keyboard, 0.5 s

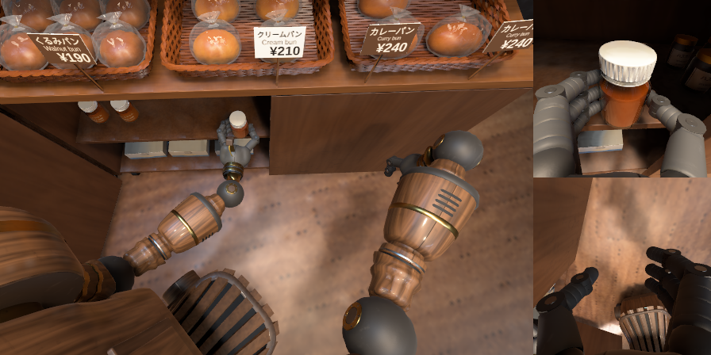R 343 708 190, 0 100 0, 49 0 -87, 60, tips 0 -40 145, 23 38 146, 0 38 146, -23 38 146. L -87 810 407, 6 21 98, 100 0 -6, 49, tips 0 35 144, 23 -31 146, 0 -32 147, -23 -33 146. Camera 1254, 0 96 29, 100 0 0

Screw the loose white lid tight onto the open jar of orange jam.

L> a17 f17 w69 q13 x15
